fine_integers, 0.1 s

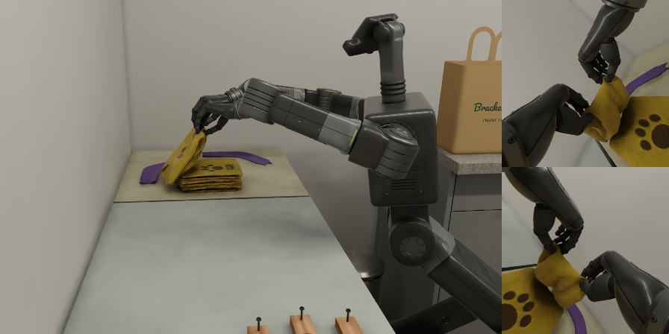R 659 -210 194, 48 33 -81, 52 64 56, 0, tips 16 45 122, 21 59 126, 3 56 125, -13 50 121, -27 53 109. L 618 -118 193, 57 12 -82, -81 28 -52, 1, tips 20 -44 121, 22 -61 126, 4 -58 125, -12 -52 122, -28 -55 110. Base. Camera 136 1366 587, 20 -93 -31, -98 -22 1
65920,-21039,19367,9741,25208,7118,0,1574,4459,12180,2053,5934,12597,339,5586,12498,-1298,5045,12124,-2712,5308,10944,61766,-11776,19310,-15788,20180,-3542,100,2020,-4392,12146,2160,-6150,12643,414,-5833,12472,-1236,-5243,12180,-2777,-5460,10950,0,0,0

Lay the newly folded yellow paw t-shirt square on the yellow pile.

65567,-21311,19213,9645,25273,7154,0,1774,6044,11471,1997,4397,12013,408,4921,12181,-1298,5038,12126,-2701,5307,10944,61392,-11914,19179,-15782,20138,-3628,0,1765,-5837,11479,2068,-4497,12020,444,-5276,12206,-1201,-5294,12118,-2772,-5456,10951,-17,16,3
